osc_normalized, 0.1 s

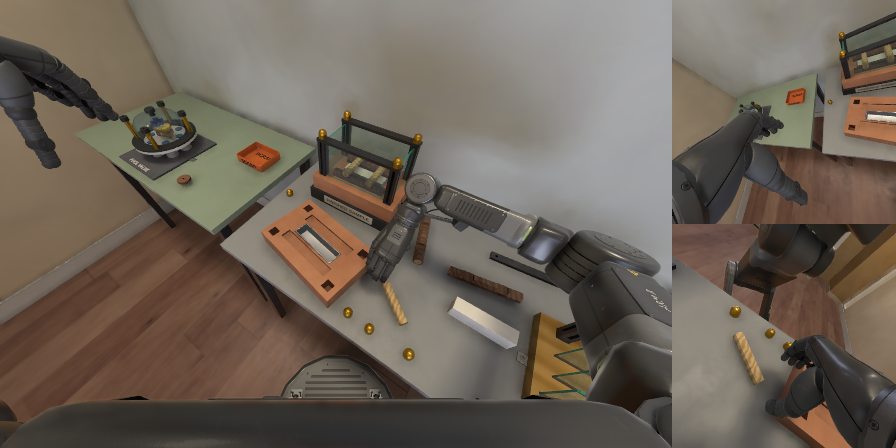R 360 -141 96, 0 0 -100, -78 62 0, 66, tips 15 6 125, 21 86 126, 4 87 125, -12 87 122, -27 90 109. L 372 359 472, 0 -1 -100, -100 0 0, 96, tips 15 12 123, 21 -106 124, 4 -106 125, -13 -107 122, -28 -104 102. Base. Head 0 51. Camera 69 1 650, 62 0 -79, 0 -100 0

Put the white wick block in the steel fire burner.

[-0.071, -0.134, -0.006, 0.000, 0.003, 0.012, -0.38, 0.000, 0.000, 0.000, 0.000, 0.000, 0.000, 0.000, 0.000, 0.000, 0.000, 0.000, 0.000, 0.000, 0.000, 0.000, -0.002, -0.002, 0.001, 0.000, 0.000, 0.000, -1.00, 0.000, 0.000, 0.000, 0.000, 0.000, 0.000, 0.000, 0.000, 0.000, 0.000, 0.000, 0.000, 0.000, 0.000, 0.000, 0.000, 0.000, 0.000, 0.000, 0.000]
